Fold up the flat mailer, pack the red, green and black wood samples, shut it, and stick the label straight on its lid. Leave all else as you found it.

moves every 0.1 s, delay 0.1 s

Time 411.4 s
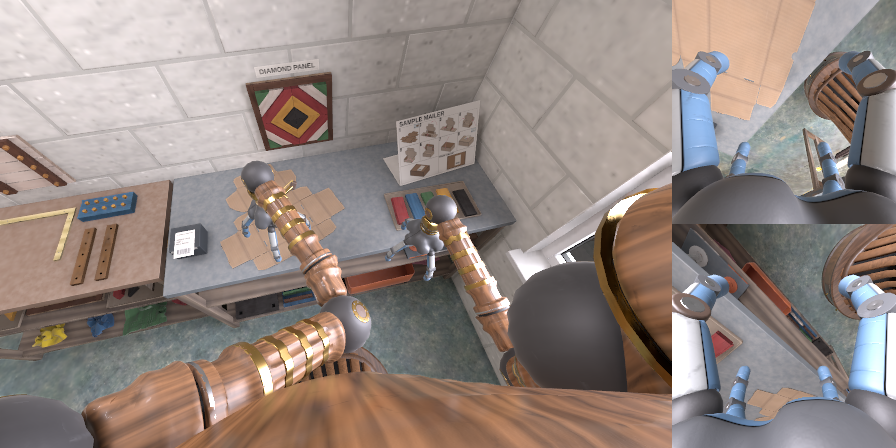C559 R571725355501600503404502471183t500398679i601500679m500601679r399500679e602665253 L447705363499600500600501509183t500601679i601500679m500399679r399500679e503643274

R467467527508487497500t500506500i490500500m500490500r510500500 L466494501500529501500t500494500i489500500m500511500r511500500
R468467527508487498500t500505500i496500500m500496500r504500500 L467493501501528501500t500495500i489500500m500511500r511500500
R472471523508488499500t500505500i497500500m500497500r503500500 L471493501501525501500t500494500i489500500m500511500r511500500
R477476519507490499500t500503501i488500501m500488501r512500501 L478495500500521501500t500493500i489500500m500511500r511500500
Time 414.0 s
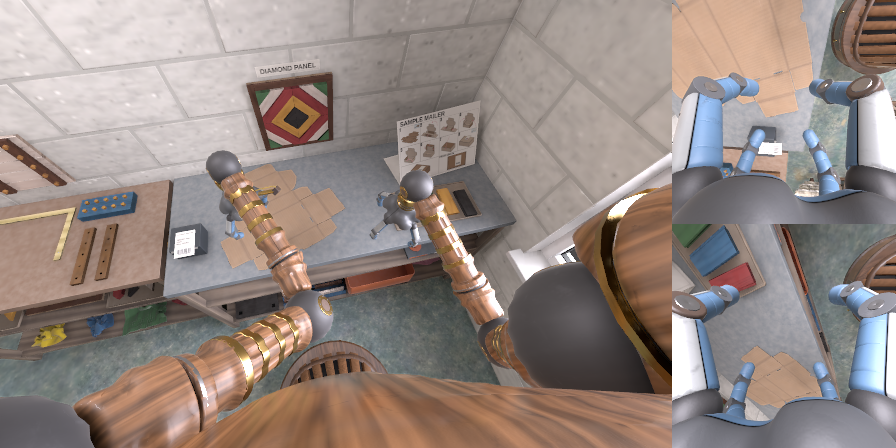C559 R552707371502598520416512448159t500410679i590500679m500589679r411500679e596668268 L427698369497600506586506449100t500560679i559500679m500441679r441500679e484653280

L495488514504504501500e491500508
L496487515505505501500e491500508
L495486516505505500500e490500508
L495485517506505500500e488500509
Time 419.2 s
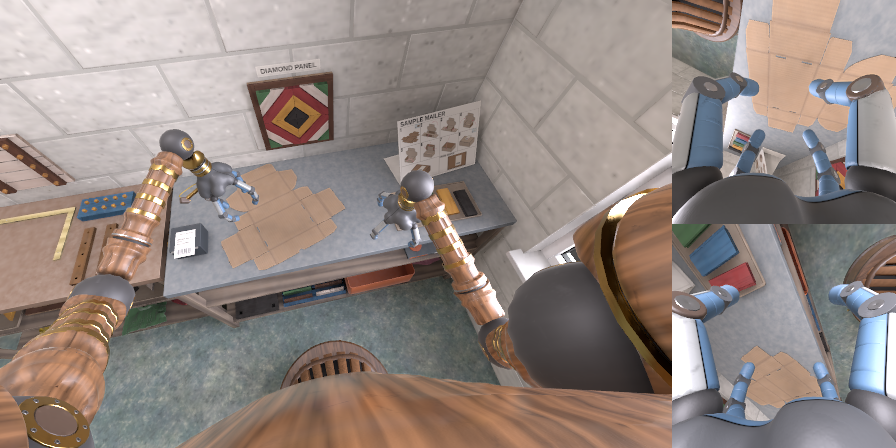C559 R553706371502598520416512448159t500410679i590500679m500589679r411500679e597668268 L412699386530596499405530508100t500560679i559500679m500441679r441500679e378641284

L479494498501506505500e490488505
L481494499501505504500e491489504
L484495499500504504500
L487496499500504503500
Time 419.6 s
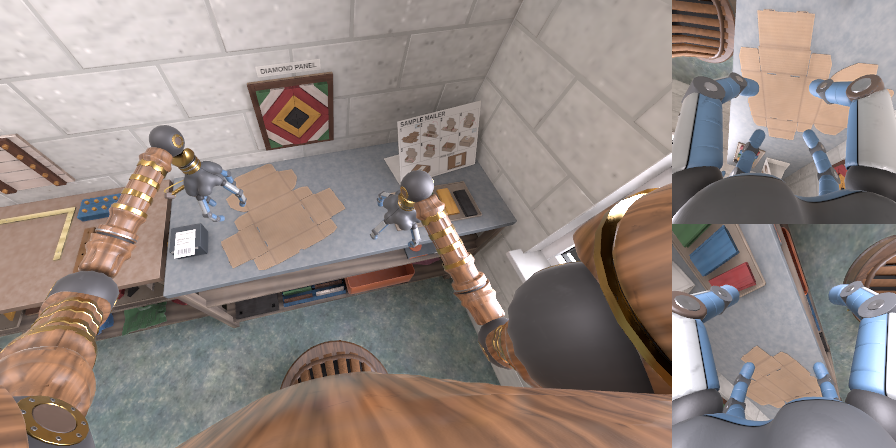C559 R553706371502598520416512448159t500410679i590500679m500589679r411500679e597668268 L402697386522597497404523517100t500560679i559500679m500441679r441500679e373636284

L490496499500503503500
L493496498500502502500
L496497498
L498498499
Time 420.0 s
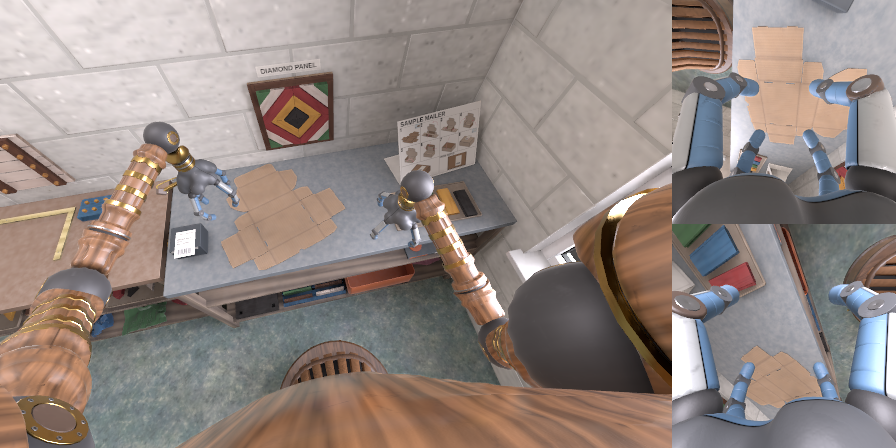C559 R553706371502598520416512448159t500410679i590500679m500589679r411500679e597667268 L397696386518598496404519522100t500560679i559500679m500441679r441500679e371634285

L499499499
hold
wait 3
L501499499
L502498499
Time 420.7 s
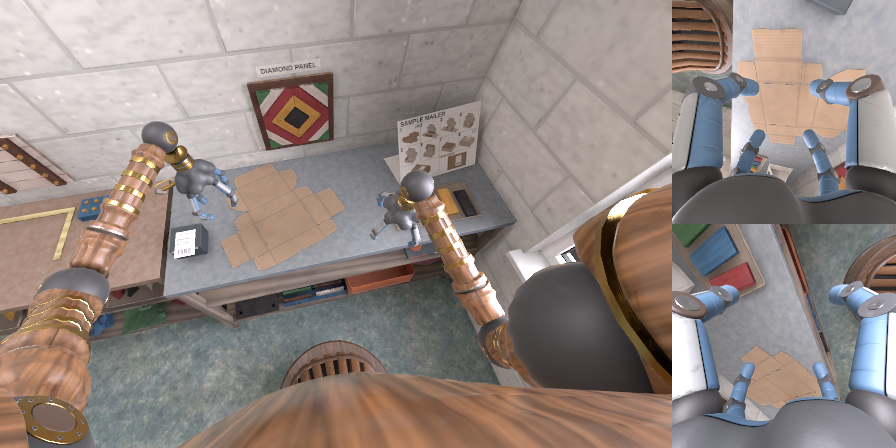C559 R553706371502598520416512448159t500410679i590500679m500589679r411500679e597667268 L396695386518598496404519522100t500560679i559500679m500441679r441500679e371633285

hold
hold
L501499498
hold
R499500498
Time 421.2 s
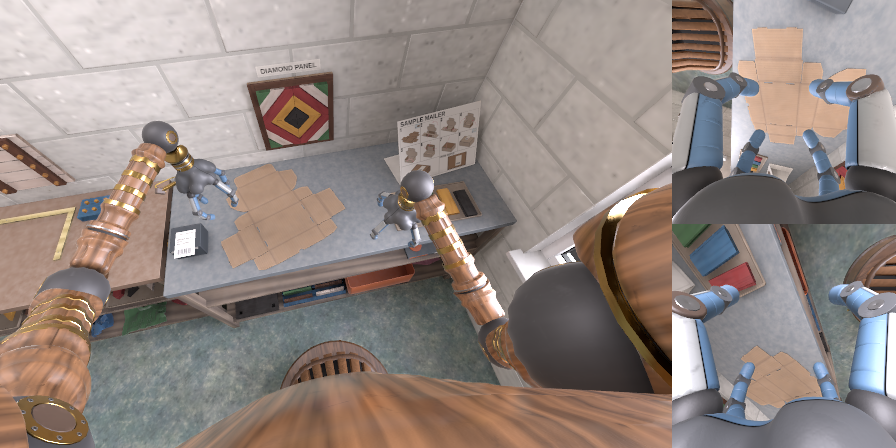C559 R553706371502598520416512448159t500410679i590500679m500589679r411500679e597667268 L397695386518598496404519522100t500560679i559500679m500441679r441500679e371634285

R497501498500500501500
R495503497
R494504496500499502500
R492504496499499503500e492503498
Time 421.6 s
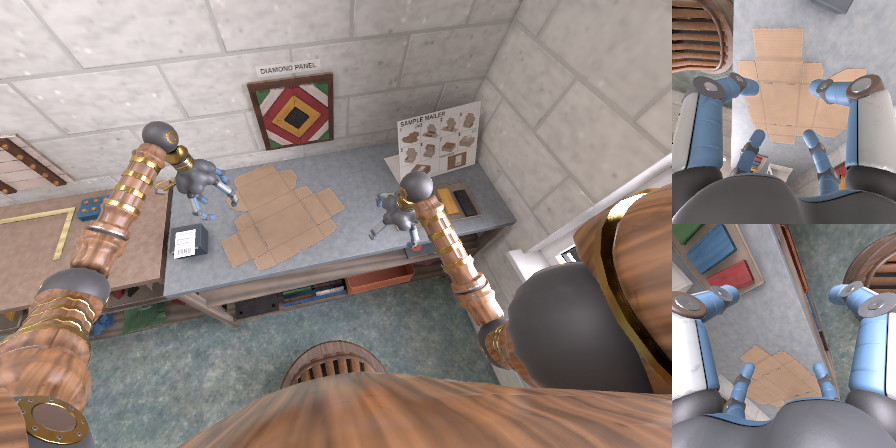C559 R552707371501598520416511448159t500410679i590500679m500589679r411500679e596668267 L397695386518598496404519522100t500560679i559500679m500441679r441500679e371634285

R490505495499499503500e489504498
R487507494499499503500e489505497
R486507494499498503500e488505497
R483507495500498504500e486505496
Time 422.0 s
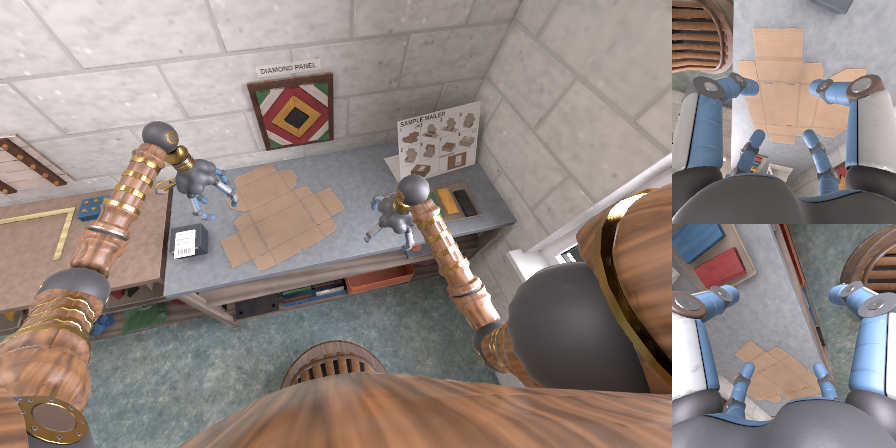C559 R547710369496598518416507446159t500410679i590500679m500589679r411500679e594669265 L397695386518598496404519522100t500560679i559500679m500441679r441500679e371634285

R480507495500498505500e485505496
R479507494499498505500e484505496
R477507495499498506500e482505496
R474506495500498506500e480506496
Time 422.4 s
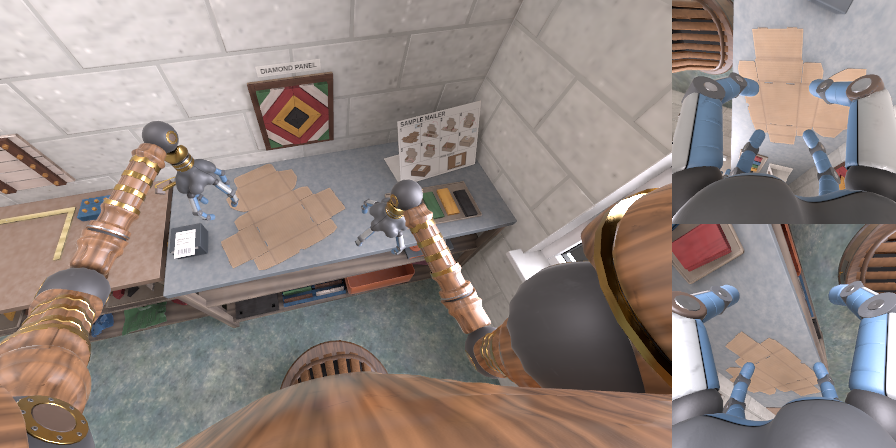C559 R538713367489598517418501443159t500410679i590500679m500589679r411500679e588671263 L397695386518598496404519522100t500560679i559500679m500441679r441500679e371634285

R472505496500498506500e479506496
R470503497501497507500e477506497
R468502498501497508500e477505498
R466500500501497508500e475505499
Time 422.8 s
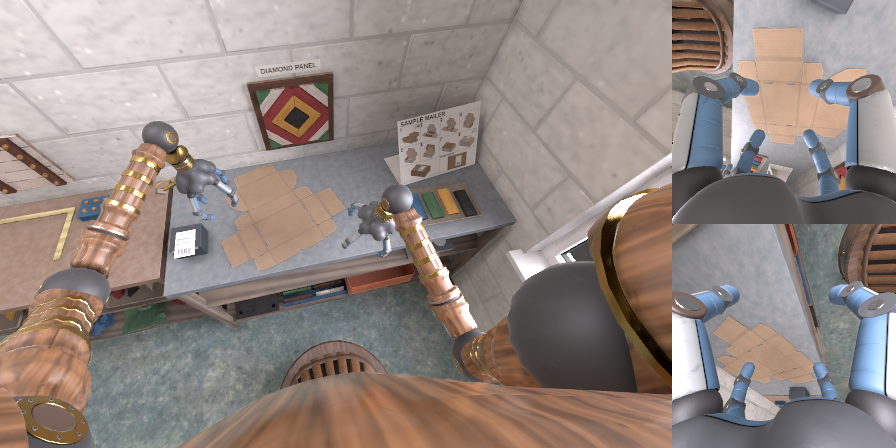C559 R525716366479596517420493440159t500410679i590500679m500589679r411500679e581673261 L397695386518598496404519522100t500560679i559500679m500441679r441500679e371634285

R464498502502497508500e474504500
R463495504503497509500e474504501
R462492506503497509500e473503503
R461490508503497509500e472502505
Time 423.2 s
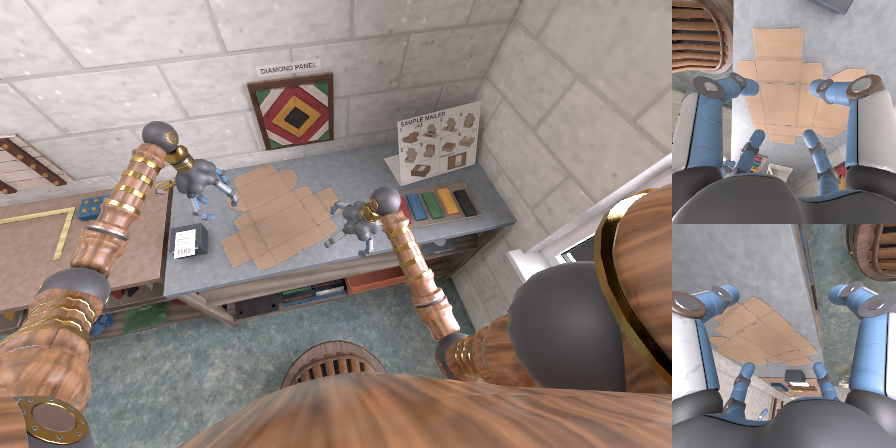C559 R509715367466593518424485436159t500410679i590500679m500589679r411500679e571675260 L397695386518598496404519522100t500560679i559500679m500441679r441500679e371634285

R460487510504498509500e472502507
R460484513505498509500e473501508
R461481514506497509500e474500511
R461479516506497509500
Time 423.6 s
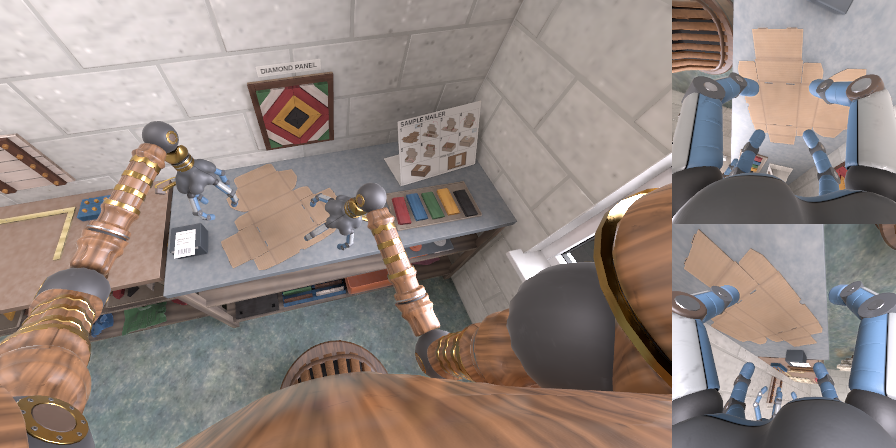C559 R490710372454586521429479432159t500410679i590500679m500589679r411500679e560675263 L397695386518598496404519522100t500560679i559500679m500441679r441500679e372634285

R462477518506497509500
R463475519506497508500
R465474520507497507500e478496518
R467473520507496507500e482495520
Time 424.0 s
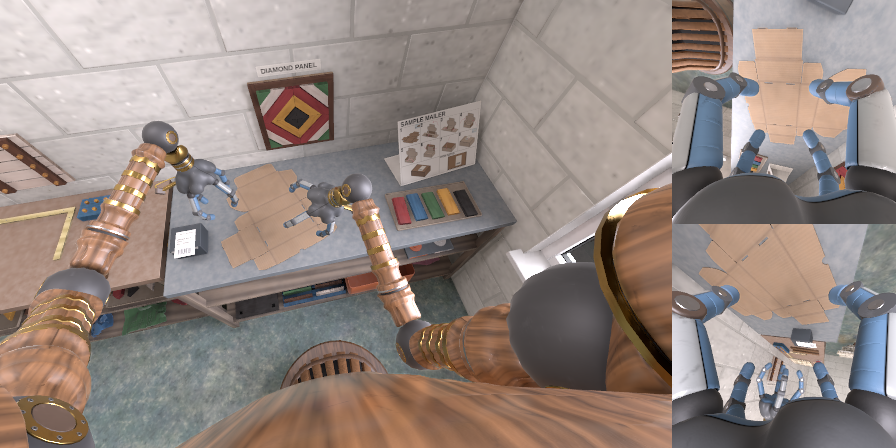C559 R472699380442578526436476427159t500410679i590500679m500589679r411500679e549675269 L397695386518598496404519522100t500560679i559500679m500441679r441500679e372634285

R467470523508496507500e482495523
R469470523508497506500e483494524
R473472522508497505500e486493524
R476471523508496504500e487492526
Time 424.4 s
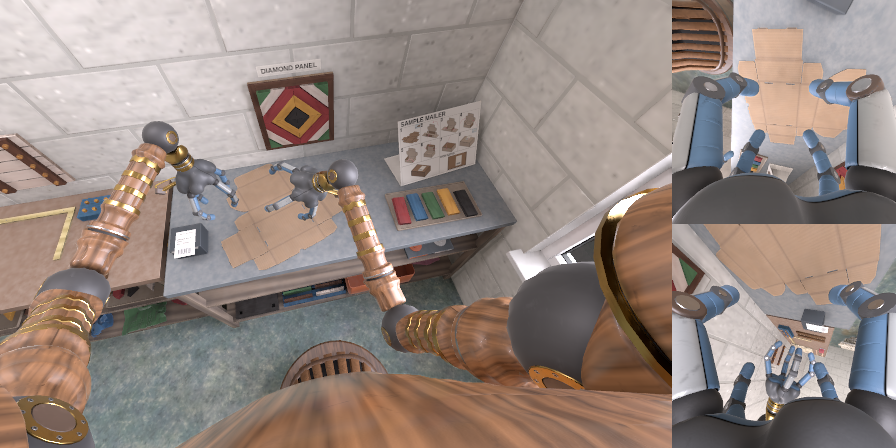C559 R457687390434569530442479421159t500410679i590500679m500589679r411500679e541673278 L397695385518598496404519522100t500560679i559500679m500441679r441500679e372634285

R478471524508496503500e489491527
R481472524509497502500e492491528
R484472524509497502500e495490528
R487472525509497502500e497489529
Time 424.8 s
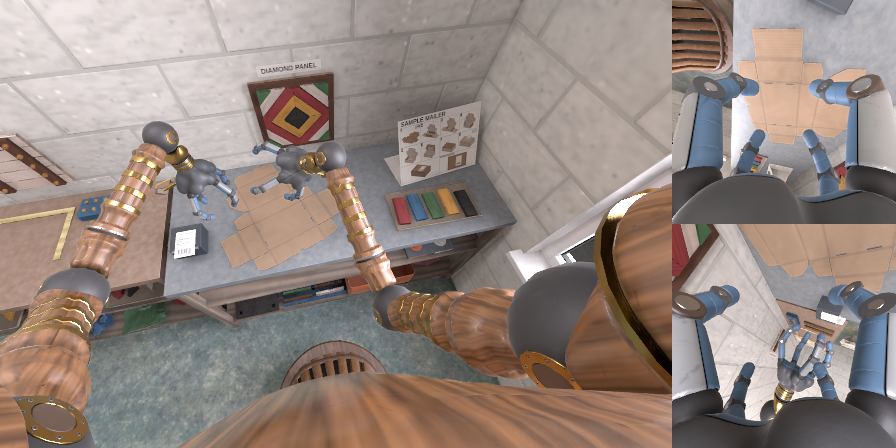C559 R446675401430562534448487416159t500410679i590500679m500589679r411500679e537669289 L397695385518598496404519522100t500560679i559500679m500441679r441500679e372634284

R490472526509497501500e499488530
R494475526509498499500e501488530
R496476525509498499500e503487530
R497478525509497499500e506487530
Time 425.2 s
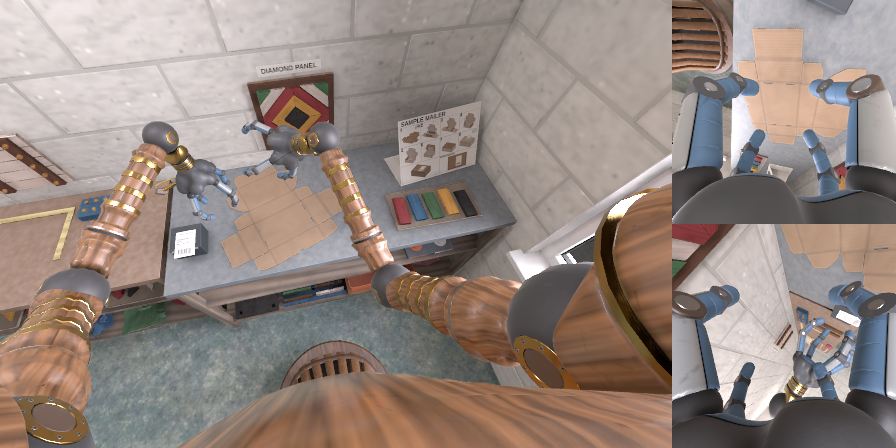C559 R441663413428557539452498412159t500410679i590500679m500589679r411500679e537664301 L397695385518598496404519522100t500560679i559500679m500441679r441500679e372634284

R498481524508497497500e508486531
R498483523508498497500e509484531
R497487521507498496500e510483530
R496491518506497496500e511483529 L501499499
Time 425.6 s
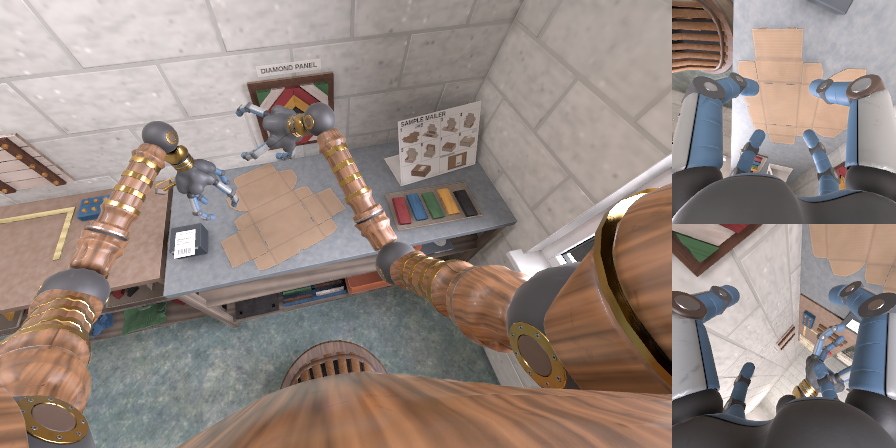C559 R439655425428555543456511411159t500410679i590500679m500589679r411500679e540658313 L397695385518598496404519522100t500560679i559500679m500441679r441500679e372634284

R495496514504497496500e511483527
R495501511503498495500e510482525
R495505509502498494500e510482524
R495509507502499495500e510483523
